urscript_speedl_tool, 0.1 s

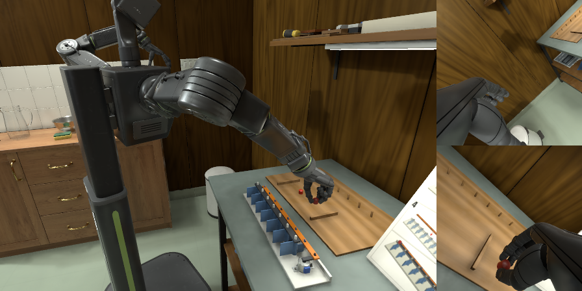R 265 413 607, 2 100 -1, 99 -2 14, 10, tips 13 26 104, 19 48 106, 5 48 105, -8 34 53, -18 33 48. L -297 79 1291, 0 100 -1, -99 0 -17, 81, tips 13 10 103, 18 -89 104, 3 -90 105, -11 -90 102, -24 -88 86. Camera 1310, -1 36 93, 100 4 0

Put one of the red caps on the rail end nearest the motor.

speedl(in_tool([-0.171, -0.188, 0.005, -0.04, -0.03, -0.08]), a=5) # right
rq_move(237) # right
set_thumb([0.000, 0.000, 0.000]) # right
set_index([0.000, 0.000, 0.000]) # right
set_middle([0.000, 0.000, 0.000]) # right
set_ring([0.000, 0.000, 0.000]) # right
set_little([0.000, 0.000, 0.000]) # right
speedl(in_tool([0.000, 0.000, 0.000, 0.00, 0.00, 0.00]), a=5) # left
rq_move(0) # left
set_thumb([0.000, 0.000, 0.000]) # left
set_index([0.000, 0.000, 0.000]) # left
set_middle([0.000, 0.000, 0.000]) # left
set_ring([0.000, 0.000, 0.000]) # left
set_little([0.000, 0.000, 0.000]) # left
